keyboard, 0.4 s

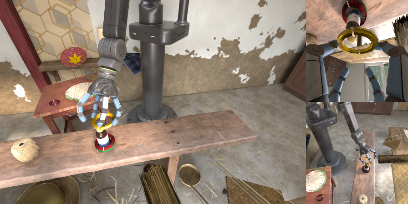R -194 359 366, -22 79 -57, 52 -40 -76, 91, tips 0 -64 146, 60 5 146, 0 43 145, -42 0 145. Camera 535, 0 61 79, 100 -1 0

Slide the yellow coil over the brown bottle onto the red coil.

> a7 f2 s2 x11 thumb -1 -4 1 index 6 2 1 middle 0 5 1 ring -5 0 1
